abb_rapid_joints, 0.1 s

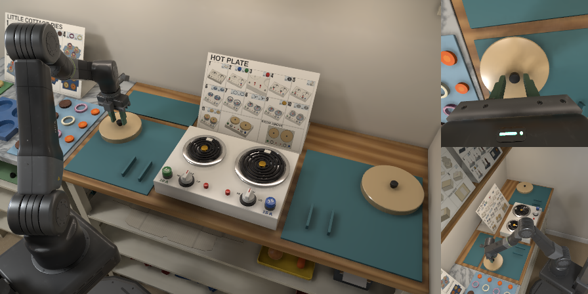R joints -37 46 81 0 53 20, 526 271 57, 0 0 -100, 30 -96 0, 38. Torso joints 480. Base. Camera -97 -736 1019, 55 44 -71, 62 -78 -1
MoveAbsJ [-37.1,45.9,80.7,0.0,53.3,19.9], vmax, fine, tool0;
g_MoveTo 38.0;
Set_torso [480.0];
Set_base [0.0,0.0,0.0];

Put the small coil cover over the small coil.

MoveAbsJ [-37.0,46.4,80.8,0.0,52.6,19.8], vmax, fine, tool0;
Set_base [0.1,-0.1,0.0];
